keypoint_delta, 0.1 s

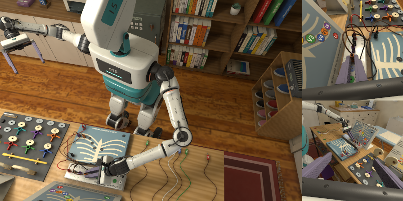R -630 793 711, 50 44 -75, -83 0 -56, 128. L -305 1073 219, -76 65 1, 1 0 100, 12. Base. Camera 1145, 2 84 53, 100 -2 0

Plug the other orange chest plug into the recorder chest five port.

R500500500 L501500500500502514500502486 B500500500
